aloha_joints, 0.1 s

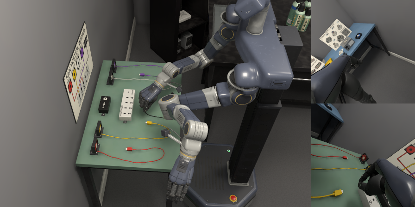R joints 27 27 -71 99 21 -49 0, 486 67 101, 29 20 -93, 61 71 34, 0, tips 15 41 124, 17 52 126, 7 44 69, -9 40 61, -21 40 56. L joints 5 68 64 110 -55 -90 -31, 326 557 256, 0 -1 -100, -37 -93 1, 96, tips 15 12 123, 21 -106 124, 4 -106 125, -13 -107 122, -28 -104 102. Torso joints 655. Base. Camera 367 1136 1358, 4 -66 -75, -100 -7 0
[0.090, 1.192, 1.111, 1.914, -0.953, -1.574, -0.547, 1.00, 0.015, 0.012, 0.123, 0.021, -0.106, 0.124, 0.004, -0.106, 0.125, -0.013, -0.107, 0.122, -0.028, -0.104, 0.102, 0.479, 0.470, -1.235, 1.723, 0.370, -0.858, 0.000, 0.00, 0.015, 0.041, 0.124, 0.017, 0.052, 0.126, 0.007, 0.044, 0.069, -0.009, 0.040, 0.061, -0.021, 0.040, 0.056, 0.655, 0.000, 0.000, 0.000]

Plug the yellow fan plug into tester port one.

[0.089, 1.192, 1.111, 1.913, -0.953, -1.574, -0.547, 1.00, 0.015, 0.012, 0.123, 0.021, -0.106, 0.124, 0.004, -0.106, 0.125, -0.013, -0.107, 0.122, -0.028, -0.104, 0.102, 0.486, 0.489, -1.252, 1.720, 0.404, -0.860, -0.042, 0.00, 0.015, 0.037, 0.124, 0.016, 0.057, 0.125, 0.007, 0.044, 0.070, -0.010, 0.040, 0.061, -0.021, 0.040, 0.056, 0.655, 0.000, 0.000, 0.000]
